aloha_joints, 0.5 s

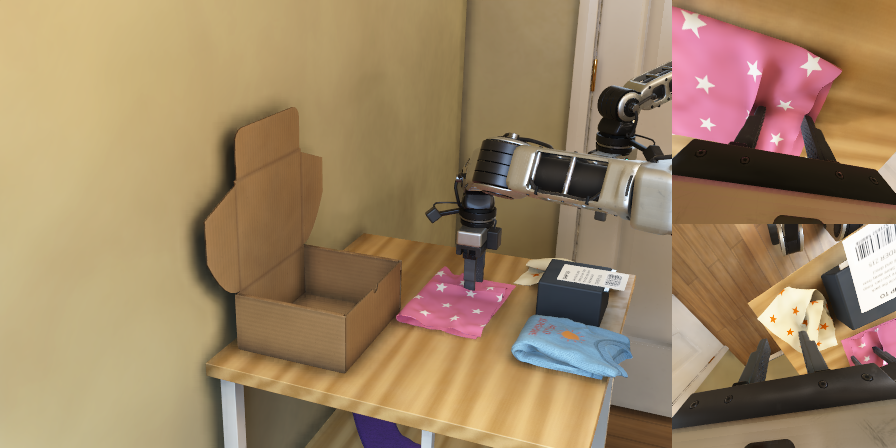R joints 124 51 -126 124 -76 72 -115, 358 -200 146, 0 0 -100, 0 100 0, 41. L joints 89 1 -114 57 103 -69 72, 522 -2 14, 0 0 -100, 31 -95 0, 51. Torso joints 360. Base. Camera -257 1237 652, 64 -69 -34, -74 -68 0
[1.555, 0.011, -1.996, 0.993, 1.803, -1.206, 1.259, 0.46, 2.171, 0.883, -2.192, 2.170, -1.332, 1.255, -2.013, 0.37, 0.360, 0.000, 0.000, 0.000]

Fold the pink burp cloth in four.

[1.543, -0.020, -1.989, 0.949, 1.804, -1.214, 1.248, 0.46, 2.171, 0.883, -2.192, 2.169, -1.332, 1.255, -2.014, 0.37, 0.360, 0.000, 0.000, 0.000]
